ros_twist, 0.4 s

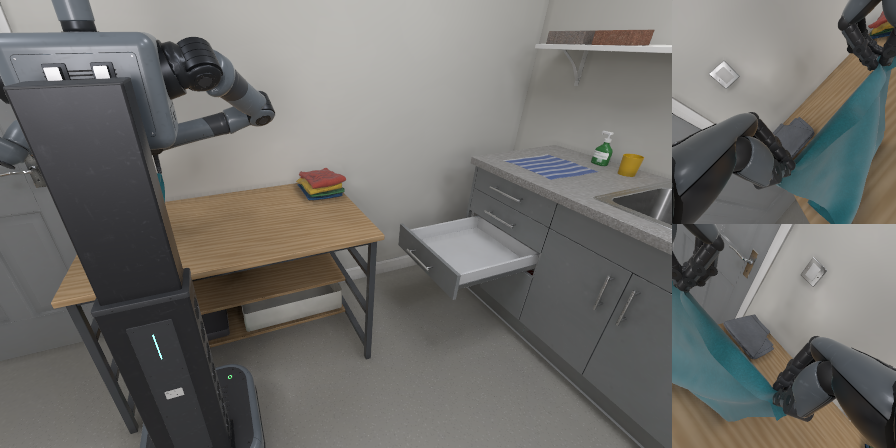R 414 12 1085, 5 1 -100, 96 27 5, 0, tips 16 33 123, 24 47 124, 6 49 125, -13 48 121. L 404 237 1084, 4 -3 -100, -97 24 -5, 0, tips 13 -42 122, 23 -43 122, 6 -54 126, -13 -48 121. Base. Camera -920 -238 1515, 83 -28 -48, -33 -94 -1

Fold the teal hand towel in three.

right_twist: {linear: {x: 0.088, y: -0.078, z: 0.142}, angular: {x: 0.00, y: 0.00, z: 0.00}}
right_gripper: {position: 0.000}
right_thumb: {thumb_x: 0.000, thumb_y: 0.000, thumb_z: 0.000}
right_index: {index_x: 0.000, index_y: 0.000, index_z: 0.000}
right_middle: {middle_x: 0.000, middle_y: 0.000, middle_z: 0.000}
right_ring: {ring_x: 0.000, ring_y: 0.000, ring_z: 0.000}
left_twist: {linear: {x: 0.089, y: -0.076, z: 0.141}, angular: {x: 0.00, y: 0.00, z: 0.00}}
left_gripper: {position: 0.000}
left_thumb: {thumb_x: 0.000, thumb_y: 0.000, thumb_z: 0.000}
left_index: {index_x: 0.000, index_y: 0.000, index_z: 0.000}
left_middle: {middle_x: 0.000, middle_y: 0.000, middle_z: 0.000}
left_ring: {ring_x: 0.000, ring_y: 0.000, ring_z: 0.000}
cmd_vel: {linear: {x: 0.000, y: 0.000}, angular: {z: 0.000}}
